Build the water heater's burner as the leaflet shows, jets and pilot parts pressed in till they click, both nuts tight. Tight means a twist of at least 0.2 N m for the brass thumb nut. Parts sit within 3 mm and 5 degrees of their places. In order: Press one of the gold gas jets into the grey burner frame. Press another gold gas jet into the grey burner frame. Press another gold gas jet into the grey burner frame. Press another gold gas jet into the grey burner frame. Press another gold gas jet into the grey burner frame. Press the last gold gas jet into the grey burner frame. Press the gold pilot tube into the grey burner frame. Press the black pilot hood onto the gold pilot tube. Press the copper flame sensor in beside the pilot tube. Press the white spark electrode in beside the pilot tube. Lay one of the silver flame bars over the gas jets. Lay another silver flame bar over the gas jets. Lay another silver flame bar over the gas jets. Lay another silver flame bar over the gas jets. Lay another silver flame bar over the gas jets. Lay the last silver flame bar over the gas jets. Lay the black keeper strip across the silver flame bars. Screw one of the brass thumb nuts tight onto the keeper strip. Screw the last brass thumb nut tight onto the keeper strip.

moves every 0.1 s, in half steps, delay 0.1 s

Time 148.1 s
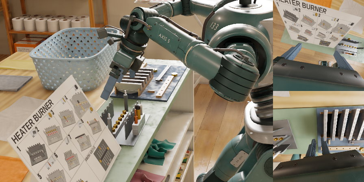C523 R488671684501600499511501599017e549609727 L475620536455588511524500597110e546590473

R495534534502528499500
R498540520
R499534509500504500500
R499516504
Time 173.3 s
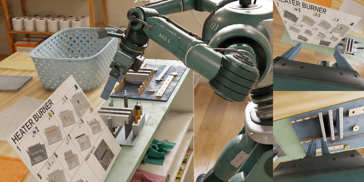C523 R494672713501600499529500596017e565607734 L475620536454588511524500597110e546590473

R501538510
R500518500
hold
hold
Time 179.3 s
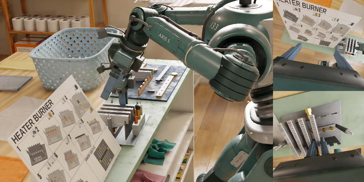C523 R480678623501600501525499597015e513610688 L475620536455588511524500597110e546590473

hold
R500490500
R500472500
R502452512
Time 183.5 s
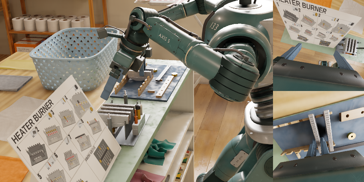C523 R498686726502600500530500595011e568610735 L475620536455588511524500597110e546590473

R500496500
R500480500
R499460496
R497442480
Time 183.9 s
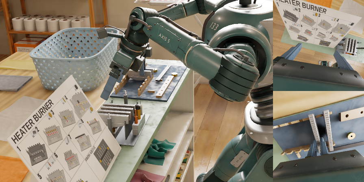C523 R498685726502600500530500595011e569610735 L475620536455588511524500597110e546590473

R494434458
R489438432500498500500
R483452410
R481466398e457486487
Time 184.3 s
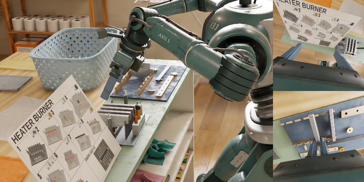C523 R497672718501600500530500596011e568607735 L475620536454588511524500597110e546590473

R482474396500498500500e448488484
R484476395e444486479
R484478395
R482478394
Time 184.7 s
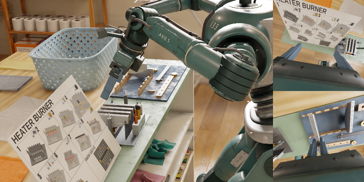C523 R493666696501600500528499596011e558605732 L475620536455588511524500597110e546590473

R482478394498498501500
R484478393
R484478393e431486454
R482478396500498500500e431482448
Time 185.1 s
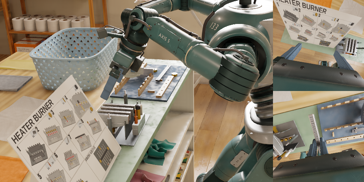C523 R490662675501600500528499596011e544603725 L475620536455588511524500597110e546590473

R482480396e430484440
R484482393e433488435
R484488393e438488433
R484504395498498501500
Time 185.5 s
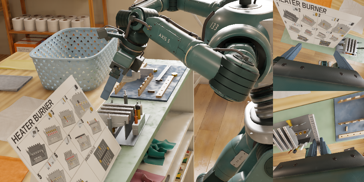C523 R487658656501600501527499596011e530600713 L475620536455588511524500597110e546590473

R484522402
R487548422
R492568446500498500500
R494568472
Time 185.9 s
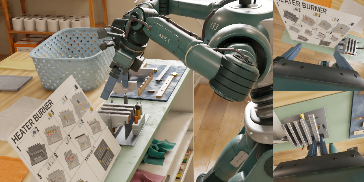C523 R483662633501600501526499597011e518601698 L475620536455588511524500597110e546590473

R499552490
R500528500
hold
hold
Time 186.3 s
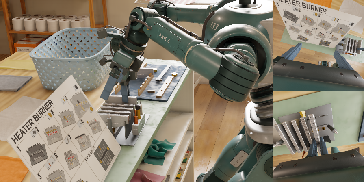C523 R482673630501600501525499597011e516607694 L475620536455588511524500597110e546590473

R500500500
hold
R500504500
R502508499
R502514499
R500516500
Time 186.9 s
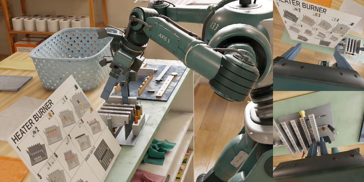C523 R482674630501600501525499597011e516608694 L475620536455588511524500597110e546590473

R498518501
R500514500
R500508500
Re500496500
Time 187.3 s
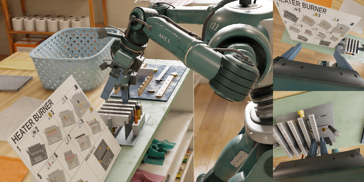C523 R482677630501600501525499597011e516610694 L475620536455588511524500597110e546590473

hold
R500500500
R500502500500500500510
R500500500500500500506
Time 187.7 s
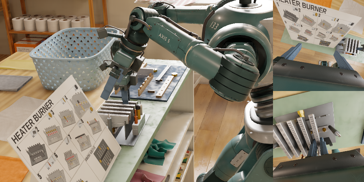C523 R482678630501600501525499597011e516609694 L475620536455588511524500597110e546590473

hold
R500500500
R500498500
R500482500
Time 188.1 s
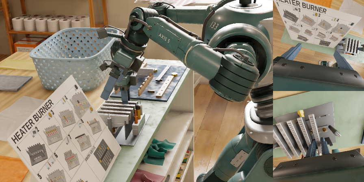C523 R482678630501600501525499597017e516609694 L475620536455588511524500597110e546590473

R501460502
R504438518
R507428538500502500500
R511442568e538462559
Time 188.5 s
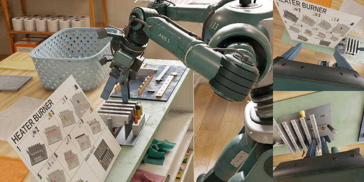C523 R483670631501600501525499597017e517606696 L475620536455588511524500597110e546590473

R515464592500502500500
R517484609
R518498610
R520508610
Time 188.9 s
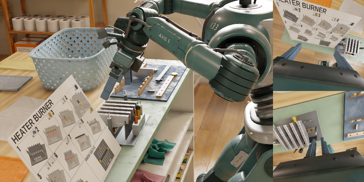C523 R486662648501600500527499596017e527601710 L475620536454588511524500597110e546590473

R520512610500502500500
R520512612e572504555
R518512610
R518510610
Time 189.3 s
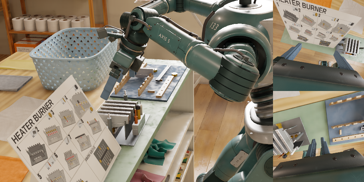C523 R490664671501600500528500596017e542603723 L475620536454588511524500597110e546590473

R519512608502502499500
R520512610
R520512610
R520512610
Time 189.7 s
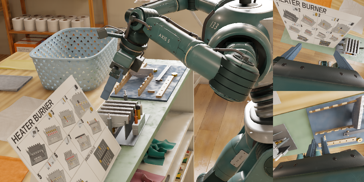C523 R494666693501600500528500596017e557605731 L475620536455588511524500597110e546590473

R520512610500502500500
R519516608
R519520608
R518532600502502499500
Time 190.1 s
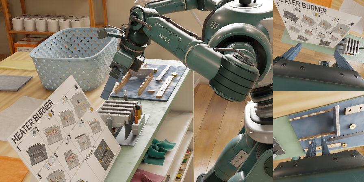C523 R498669716501600499529500596017e569607735 L475620536455588511524500597110e546590473

R515542586e518502504 Le500502500
R509548556
R503542527
R503528508
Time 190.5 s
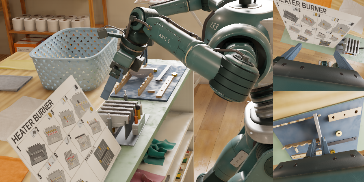C523 R501677733501600499530500595017e573608736 L475620536454588511524500597110e546590473

hold
hold
hold
R499514498500500500505
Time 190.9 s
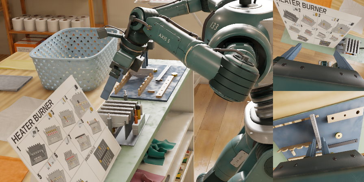C523 R501680734501600500530500595017e573608736 L475620536454588511524500597110e546590473

R497526499
R500532500
R500524500
R500514500
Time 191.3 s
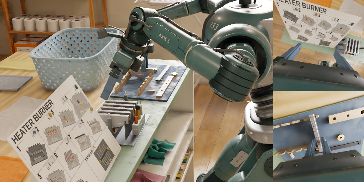C523 R501685734502600500530500595022e572609735 L475620536455588511524500597110e546590473

R500504500
hold
hold
R500500500499500503478
hold
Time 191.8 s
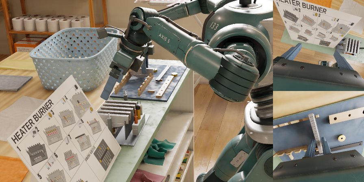C523 R501686734502600500530500595022e572610735 L475620536455588511524500597110e546590473

R500500500500500500500
hold
hold
hold
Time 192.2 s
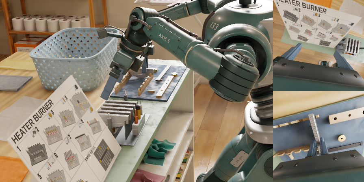C523 R501686734501600499530500595011e572610735 L475620536455588511524500597110e546590473

R500488500
R500466500
R499440490
R496422472
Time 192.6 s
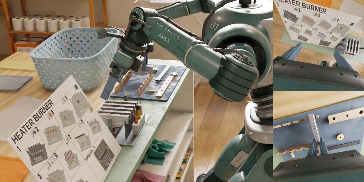C523 R501682734501600499530500595011e573609736 L475620536455588511524500597110e546590473

R490418446
R487428420
R483446402500498500500e470482494
R481458392e461478491
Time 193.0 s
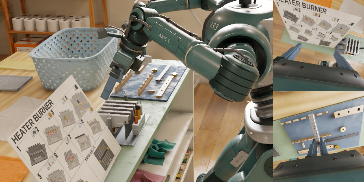C523 R499668724501600500530500595011e572606736 L475620536454588511524500597110e546590473

R480468390
R480472390
R482474388497498499500
R482474388
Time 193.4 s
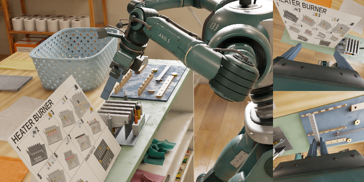C523 R495660702501600500529499596011e563603733 L475620536455588511524500597110e546590473

R481476386
R480476388500498500500e425482461
R481476386e425478454
R481474386e427476449
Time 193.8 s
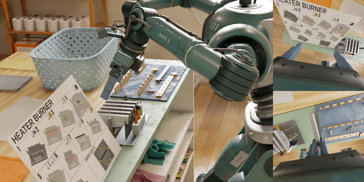C523 R491655679501600500528499596011e548600727 L475620536454588511524500597110e546590473

R482480388
R482486388498498501500
R482506390
R482532396
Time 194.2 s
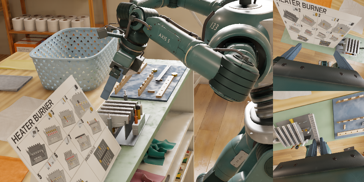C523 R487651652501600501527499596011e532596714 L475620536455588511524500597110e546590473

R485562416500498500500e450522441
R489584445e466532459
R494586472
R498574488
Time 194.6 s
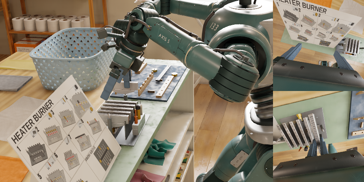C523 R484662638501600501526499597011e521600702 L475620536455588511524500597110e546590473

R499546498
R500520500
hold
hold
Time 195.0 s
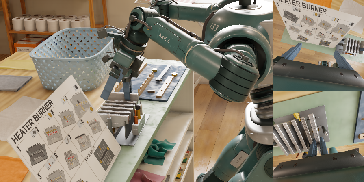C523 R484673636501600501526499597011e520606700 L475620536454588511524500597110e546590473

hold
R501502502
R501508502
R500516500
R500520500
R500518500
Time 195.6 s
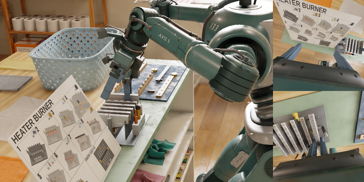C523 R484674636501600501526499597011e520607700 L475620536454588511524500597110e546590473

R500514500
R500508500
hold
hold
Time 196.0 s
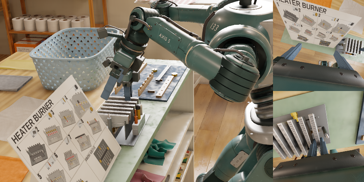C523 R484677636501600501526499597011e520608700 L475620536454588511524500597110e546590473

hold
R500500500500500500510
R500500500500500500506
hold
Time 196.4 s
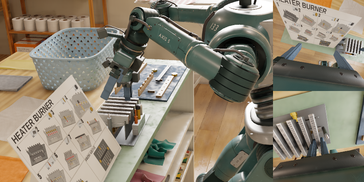C523 R484678636501600501526499597017e520609700 L475620536455588511524500597110e546590473

hold
R500496500
R500480500
R501456502
R505432513e512460517
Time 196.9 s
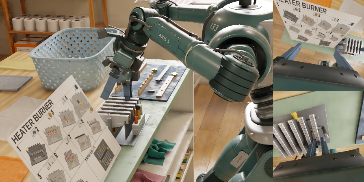C523 R484675636501600500526499597017e520608700 L475620536455588511524500597110e546590473

R510418528500498500500
R519428555498484501500
R527450577498470501500
R531478595498464501500
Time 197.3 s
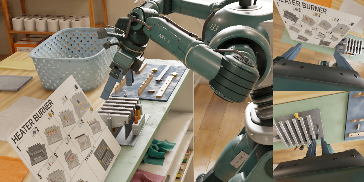C523 R486661642501600500522500598017e524600706 L475620535455588511524500597110e546590473

R533498601500462500500e575502573
R535514600500462500500e579506568
R535520600500462500500
R535524600500462500500
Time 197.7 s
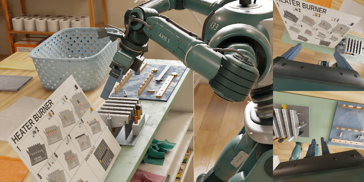C523 R494660665500600498491502600017e540600721 L475620536454588511524500597110e546590473

R533522599500462500500
R533522601501460502500
R535522600501460502500
R535522600501462502500
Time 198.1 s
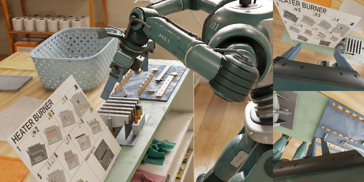C523 R502665685500600497464503593017e558604732 L475620536455588511524500597110e546590473

R535522600500462500500
R535520600500462500500
R535520600501460502500
R535522600501460502500
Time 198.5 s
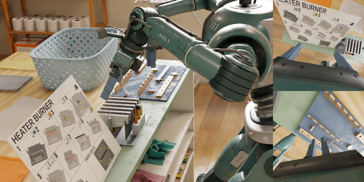C523 R509669705500600496440503580017e575607736 L475620536455588511524500597110e546590473

R535522598501462502500
R535522598501462502500
R535522600501460502500
R535526600501460502500
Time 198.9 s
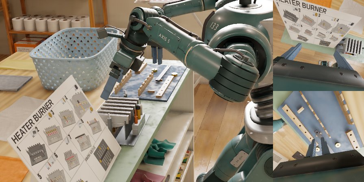C523 R515673723500600495423503564017e588608737 L475620536455588511524500597110e546590473

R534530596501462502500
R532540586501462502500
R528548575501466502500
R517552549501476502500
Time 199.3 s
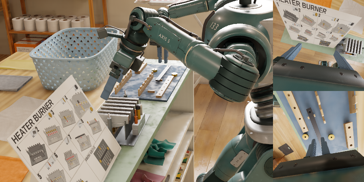C523 R523681745500600494407502537017e595608736 L475620536454588511524500597110e546590473

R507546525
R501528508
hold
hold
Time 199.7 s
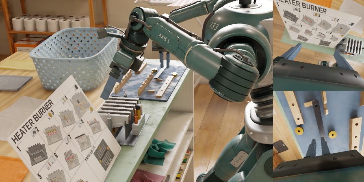C523 R525689750499600494405501530017e593609736 L475620536455588511524500597110e546590473

R499500498500500500500
R500500500
hold
R500494500500504500500
R500484500500512500500
R500470500502520499500
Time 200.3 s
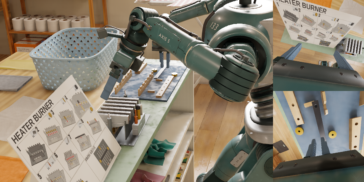C523 R524688750499600494405501531017e594609736 L475620536455588511524500597110e546590473

R500458500501528497500
R500450500501534497500
R500446500501538497500
R502446499502538499500
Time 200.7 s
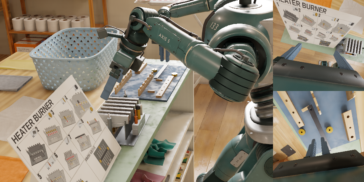C523 R524679750499600496414502551017e596608736 L475620536455588511524500597110e546590473

R502446499502538499500
R500448500501536497500
R500448500501536497500
R500448500501536497500
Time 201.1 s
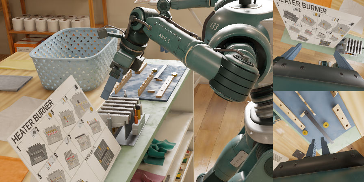C523 R525668750500600498431502572017e598607736 L475620536454588511524500597110e546590473

R501448502501536497500
R500456500501530497500
R500468500499522498500
R500480500500514500500
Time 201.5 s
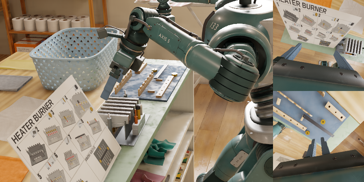C523 R525658750501600499450501587017e597607736 L475620536455588511524500597110e546590473

hold
hold
hold
R499508504500494500513
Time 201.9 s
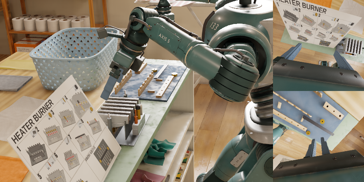C523 R525656750501600499454501589017e597606736 L475620536455588511524500597110e546590473

R496516508500488500500
R495532510498476501500
R495544510498466501500
R496552512498462501500
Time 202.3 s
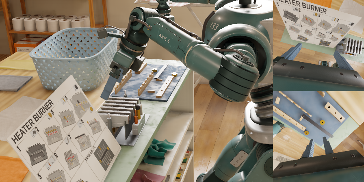C523 R524661752501600498443502582030e597607736 L475620536455588511524500597110e546590473

R496554512499460503500
R496554512499460503500
R497552510499460503500
R497552510499462503500
